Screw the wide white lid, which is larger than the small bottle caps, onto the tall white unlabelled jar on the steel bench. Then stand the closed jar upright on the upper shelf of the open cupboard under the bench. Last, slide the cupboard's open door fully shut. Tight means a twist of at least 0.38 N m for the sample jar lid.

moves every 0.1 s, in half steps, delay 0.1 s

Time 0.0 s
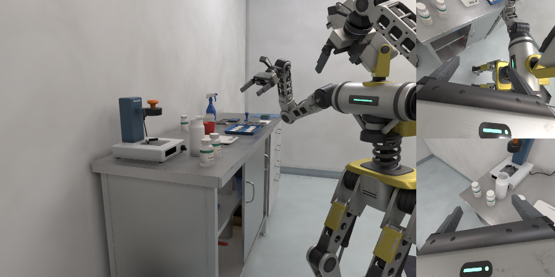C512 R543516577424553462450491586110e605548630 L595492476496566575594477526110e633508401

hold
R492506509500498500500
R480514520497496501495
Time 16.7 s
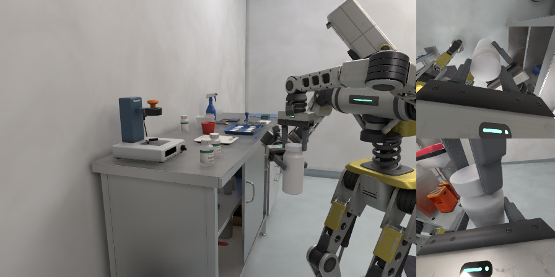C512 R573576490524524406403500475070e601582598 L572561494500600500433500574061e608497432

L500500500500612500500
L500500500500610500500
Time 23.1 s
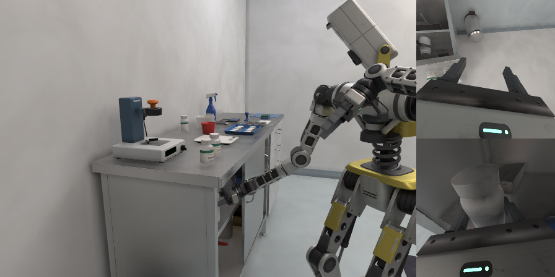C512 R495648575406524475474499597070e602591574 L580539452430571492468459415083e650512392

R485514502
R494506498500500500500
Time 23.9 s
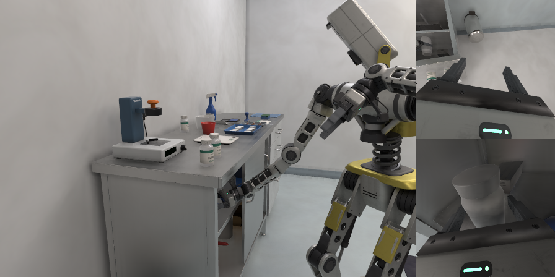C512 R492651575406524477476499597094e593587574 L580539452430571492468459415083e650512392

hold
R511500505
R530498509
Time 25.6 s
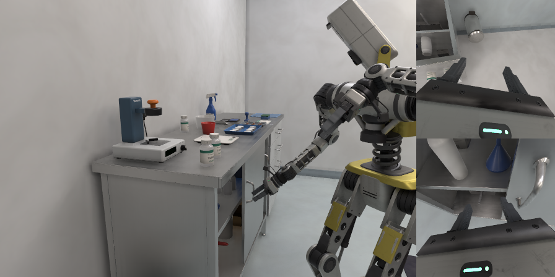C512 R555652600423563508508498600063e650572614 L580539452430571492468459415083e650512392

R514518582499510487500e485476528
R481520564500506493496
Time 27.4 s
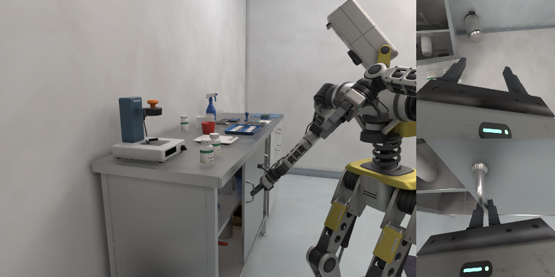C512 R553657619431571513517499599011e641567621 L580539452430571492468459415083e650512392

R463500405503496499500
R460500394503494499500
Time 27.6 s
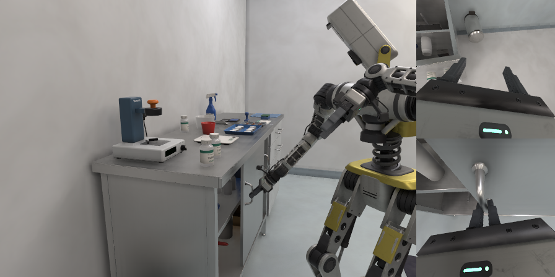C512 R550657611430571513517498599011e639568621 L580539452430571492468459415083e650512392

R460500392
R458500391501494498500
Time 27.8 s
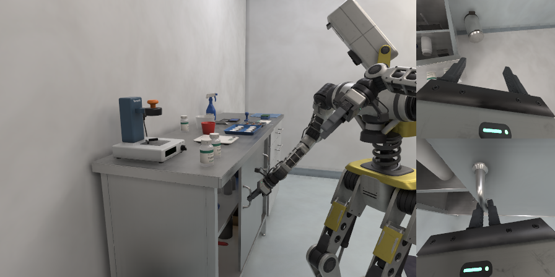C512 R546657601430570513516498599011e636572618 L580539452430571492468459415083e650512392

R458500388e463546453
R458500391500494500500
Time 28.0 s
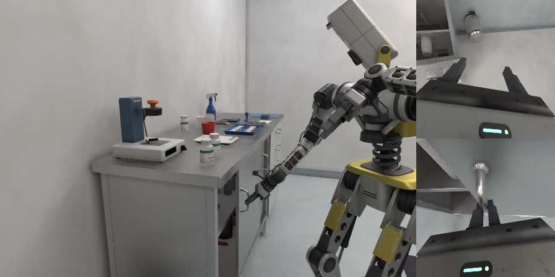C512 R542657590430571512515498599011e631576615 L580539452430571492468459415083e650512392

R459500389502494501500
R460502392
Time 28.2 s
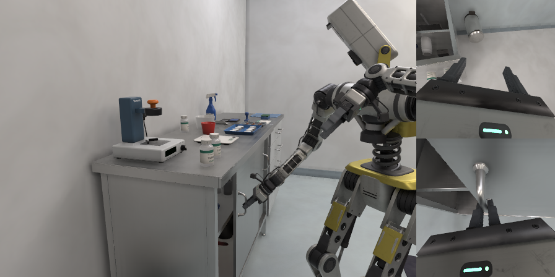C512 R538657579430570511514499599011e628581609 L580539452430571492468459415083e650512393

R458502391503494499500
R458502391
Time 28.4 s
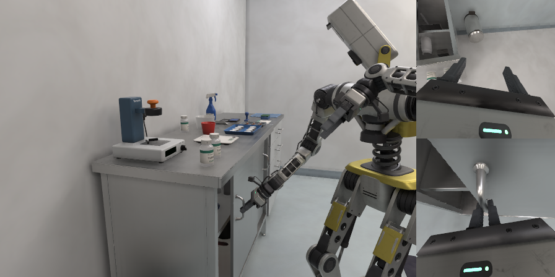C512 R534657568430570511514498599011e624585602 L580539452430571492468459415083e650512393

R460502392
R460502392501494498500
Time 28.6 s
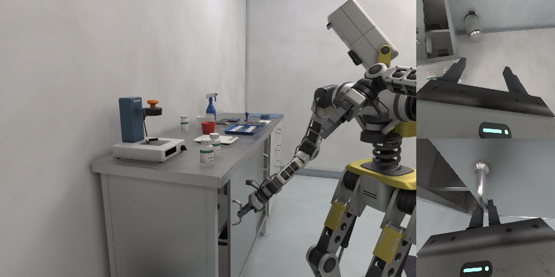C512 R529657557429570510513498599011e620589595 L580539452430571492468459415083e650512393

R460502392
R460502392
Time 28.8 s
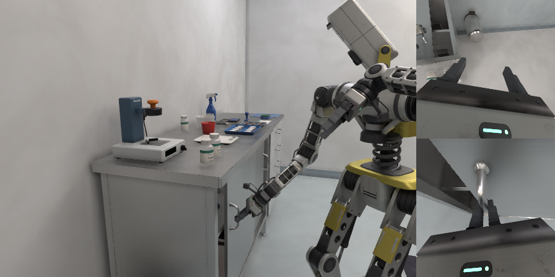C512 R525657546429570509512499599011e616592587 L580539452430571492468459415083e650512393

R460502394
R466502405503494499500
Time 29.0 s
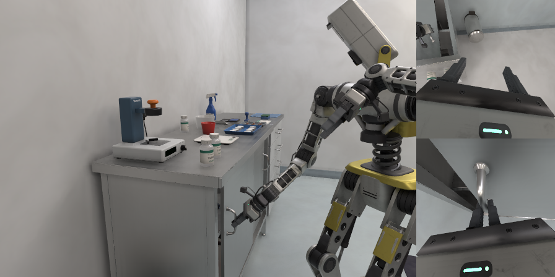C512 R521657535429570509511499599011e611593578 L580539452430571492468459415083e650512393

R470502420
R480502445502496497500
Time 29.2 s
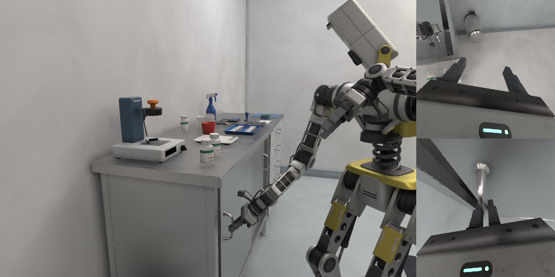C512 R517657525429570508510499599011e606593569 L580539452430571492468459415083e650512393

R488502466
R493502477
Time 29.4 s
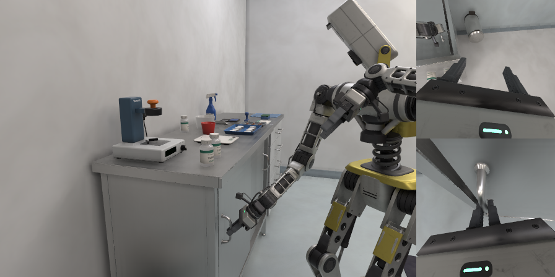C512 R516657520429570508510499599011e603592563 L580539452430571492468459415083e650512393

R493502477
R492502476
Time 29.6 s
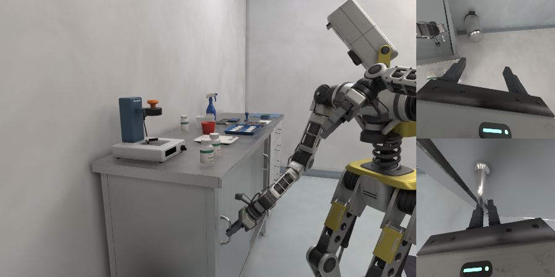C512 R515657519429570508510499599011e602592561 L580539452430571492468459415083e650512392

R492502479
hold
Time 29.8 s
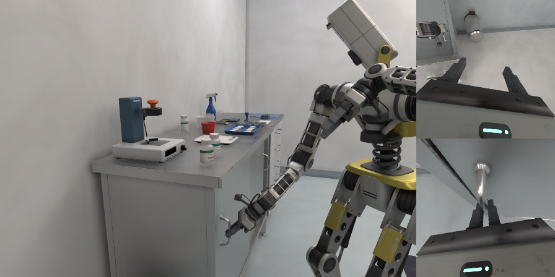C512 R514657517429570508510498599011e601591559 L580539452430571492468459415083e650512392

hold
R498502499500500500500
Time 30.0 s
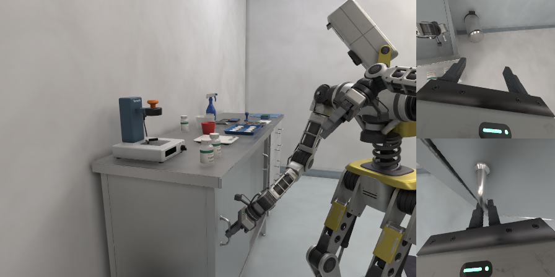C512 R514657517430570509511498599011e601591559 L580539452430571492468459415083e650512393

L498502499
hold
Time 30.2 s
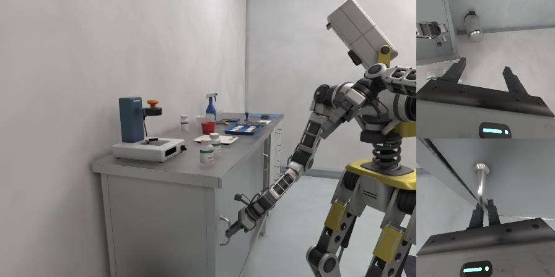C512 R514657517429570508511500599011e601591559 L580539452430571492468459415083e650512393

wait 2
R500500500500500500500
hold
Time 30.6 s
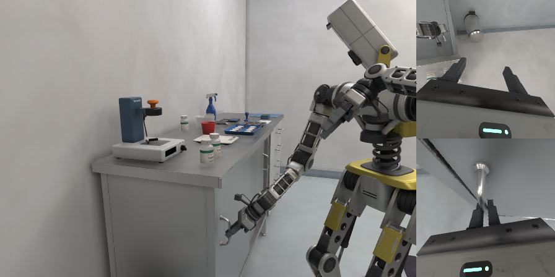C512 R514657517430570508511500599011e601591560 L580539452430571492468459415083e650512393

hold
hold
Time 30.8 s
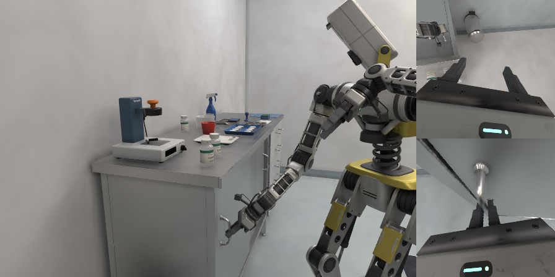C512 R514657517429570507511501599011e601591560 L580539452430571492468459415083e650512393

R500500500503500499533
hold
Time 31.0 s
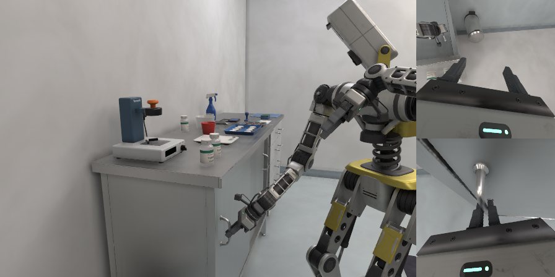C512 R514657517429570507511501599012e601591560 L580539452430571492468459415083e650512393

hold
hold
